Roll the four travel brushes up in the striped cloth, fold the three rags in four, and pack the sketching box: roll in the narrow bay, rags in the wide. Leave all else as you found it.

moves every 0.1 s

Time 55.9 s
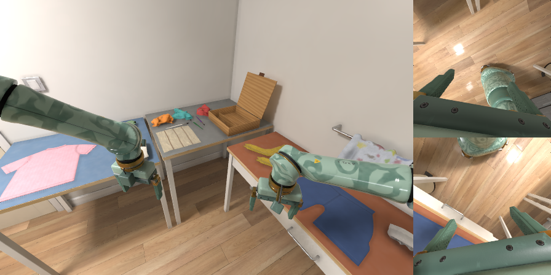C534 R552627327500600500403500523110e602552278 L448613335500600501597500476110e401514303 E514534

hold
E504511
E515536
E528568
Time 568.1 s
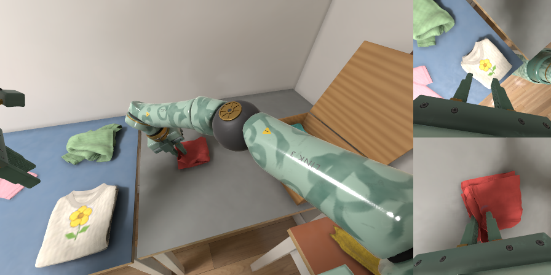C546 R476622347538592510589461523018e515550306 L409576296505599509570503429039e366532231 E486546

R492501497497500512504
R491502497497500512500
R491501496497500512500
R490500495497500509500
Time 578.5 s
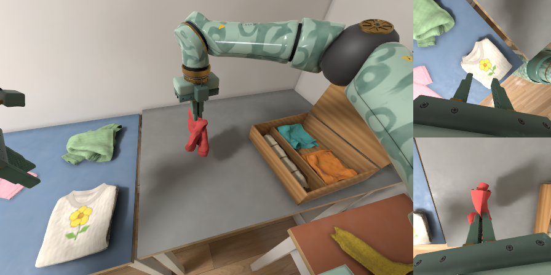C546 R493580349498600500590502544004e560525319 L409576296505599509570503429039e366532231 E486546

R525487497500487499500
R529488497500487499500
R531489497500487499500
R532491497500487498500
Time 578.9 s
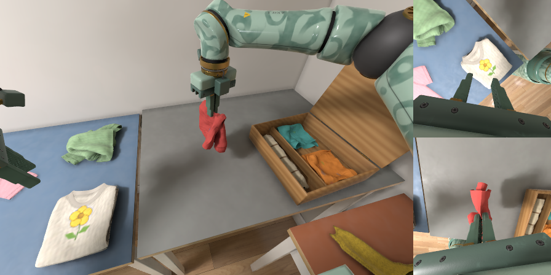C546 R505575348499600500580501560004e570521317 L409576296505599509570503429039e366532231 E486546

R533494496500486498500
R533496496500486499500
R534498496500486500500
R536498495500486500500
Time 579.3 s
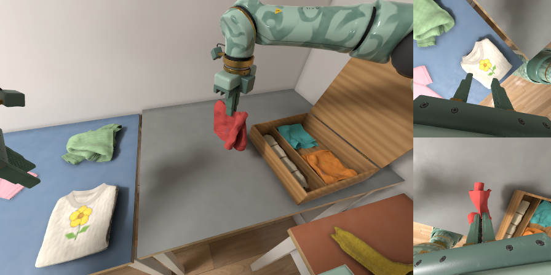C546 R519574346500600500567500575004e583519314 L409576296505599509570503429039e366532231 E486546

R537498495500485500500
R538498494500485499500
R540499494500486499500
R540499494499486500500
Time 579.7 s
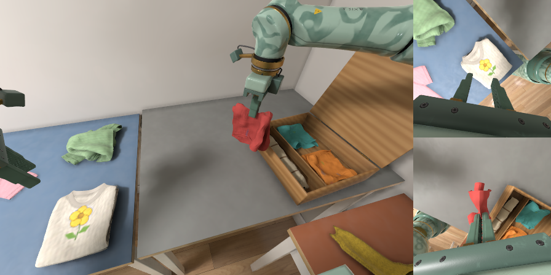C546 R536574344500600501550500587004e596519308 L409576296505599509570503429039e366532231 E486546

R541499495499485500500
R540499494500485499500
R540499494500486499500
R539499494500486500500
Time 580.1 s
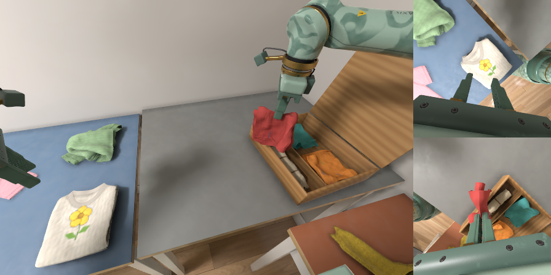C546 R552574342500600500531500595004e609521299 L409576296505599509570503429039e366532231 E486546

R539500494500486500500
R539499494500486499500
R539500494499488499500
R539500494500488499500
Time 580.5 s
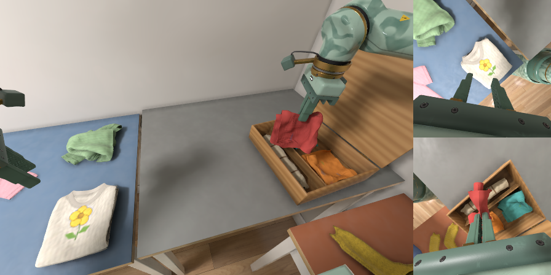C546 R568574340499600500512500599004e619524290 L409576296505599509570503429039e366532231 E486546

R539500493500488499500
R540500493500488499500
R539501493499489500500
R536502494499489500500
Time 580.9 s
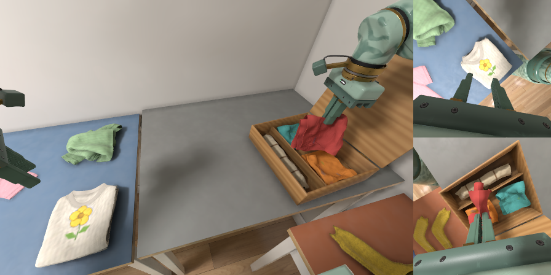C546 R584574337499600500496500600004e627529280 L409576296505599509570503429039e366532231 E486546

R533502495500488499500
R529501495500488499500
R526501495500489499500
R521502496500492499500
